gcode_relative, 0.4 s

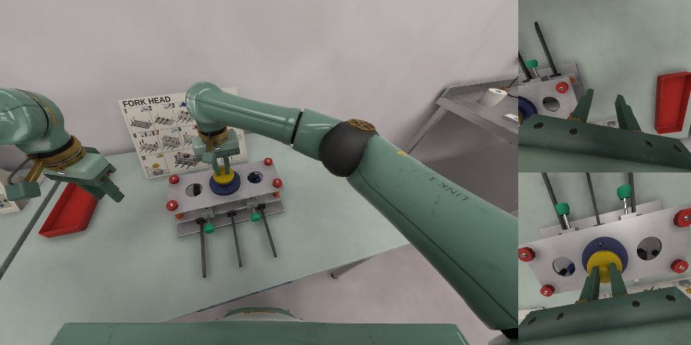R 479 111 165, -1 0 -100, -27 96 0, 18. L 365 363 205, -1 0 -100, 15 99 0, 40. Base. Head 0 49. Camera 134 1 552, 66 0 -75, 0 -100 0

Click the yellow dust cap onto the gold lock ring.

T1 G91 G1 X0.7 Y0.4 Z-5.7 A0.0 B0.0 C0.0 S0.0
